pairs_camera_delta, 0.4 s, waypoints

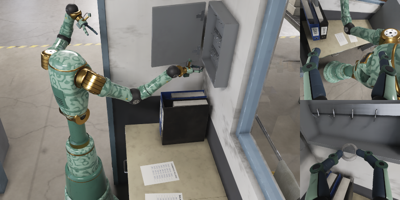R 275 -174 1749, 89 -15 43, 44 52 -73, 19, tips 0 -16 96, 0 14 96. L -314 -359 1721, 64 77 -4, -33 23 -91, 83, tips 0 50 96, 0 -49 97. Camera 1519, 1 -79 -61

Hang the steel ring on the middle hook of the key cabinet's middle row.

R: position x=+22 y=-133 z=-66 rotation rx=+12.5 ry=+20.0 rz=-14.8 grip=-15 thumb thumb_x=+0 thumb_y=+5 thumb_z=-1 index index_x=+0 index_y=-10 index_z=-4 | L: position x=+0 y=+0 z=+0 rotation rx=+0.0 ry=+0.0 rz=+0.0
